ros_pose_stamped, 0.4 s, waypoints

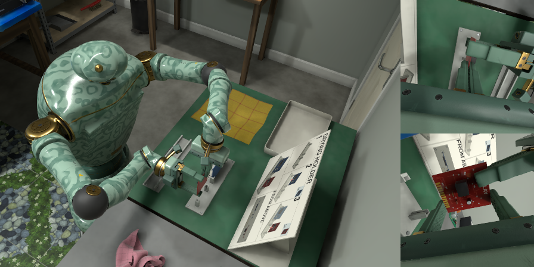R 613 -39 121, 99 11 0, 0 0 100, 79. L 611 -2 154, 2 -14 -99, -99 -12 -1, 1. Base. Camera 911 -544 1042, -35 56 -75, 81 58 6
right_pose: {position: {x: 0.6128, y: -0.0390, z: 0.1214}, orientation: {x: 0.470, y: 0.528, z: 0.528, w: 0.471}}
right_gripper: {position: 0.0789}
left_pose: {position: {x: 0.6108, y: -0.0021, z: 0.1545}, orientation: {x: 0.747, y: -0.661, z: 0.056, w: 0.046}}
left_gripper: {position: 0.0009}
base: {forward: 0.0000, left: 0.0000, turn_left: 0.000}

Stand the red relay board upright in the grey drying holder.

right_pose: {position: {x: 0.6126, y: -0.0391, z: 0.1213}, orientation: {x: 0.472, y: 0.527, z: 0.526, w: 0.472}}
right_gripper: {position: 0.1019}
left_pose: {position: {x: 0.6113, y: -0.0022, z: 0.1547}, orientation: {x: 0.746, y: -0.662, z: 0.055, w: 0.046}}
left_gripper: {position: 0.0001}
base: {forward: 0.0002, left: -0.0003, turn_left: 0.000}
